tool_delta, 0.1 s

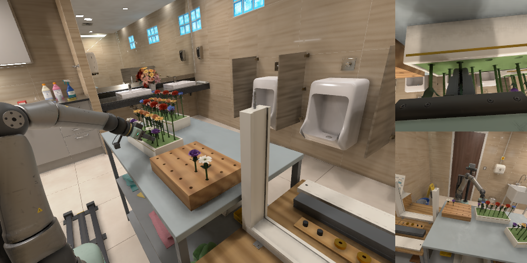R -265 345 872, 61 62 50, -63 0 77, 5. Base. Camera 566, -4 35 93, 99 10 0

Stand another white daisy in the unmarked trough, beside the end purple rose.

R500500500500500500495 B500500500
